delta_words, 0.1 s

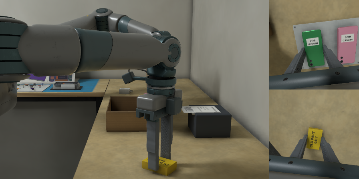R 59 313 687, 0 100 0, 59 0 81, 44. L 111 310 1312, 0 100 0, -5 0 100, 58. Base. Camera 335, 0 20 98, 100 0 0

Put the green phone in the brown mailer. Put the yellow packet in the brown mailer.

R left 3 up 15 away 5 ccw 1 close 3 L left 6 up 15 tipaway 0 close 8 B500500500
